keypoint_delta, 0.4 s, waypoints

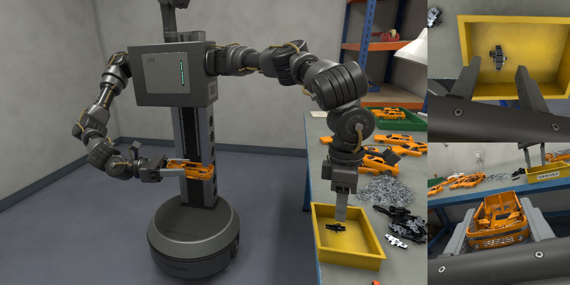R -111 340 675, 99 -4 -13, -13 0 -99, 55. L 276 365 472, 2 100 -6, -46 -4 -89, 46. Camera 424, -2 36 93, 100 5 0

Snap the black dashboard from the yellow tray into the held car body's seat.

R500500500498500491501500510 L502497494508503513481497514
